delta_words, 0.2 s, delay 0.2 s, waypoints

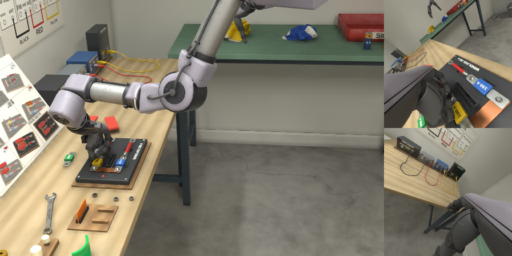R 149 521 1805, 0 100 0, -86 0 50, 96, tips 15 -12 123, 26 105 124, 5 106 125, -16 106 122, -40 102 103. L -290 670 1140, 0 100 -2, -29 -1 -96, 5, tips 15 -32 108, 22 -60 109, 5 -44 73, -11 -40 65, -27 -38 59. Base. Camera 704, -1 46 89, 100 3 0

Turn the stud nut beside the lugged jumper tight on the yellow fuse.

R down 1 tipaway 0 L left 1 near 3 ccw 56 close 1t499500500i500500500m500500500r500500500l500500500 B500500500
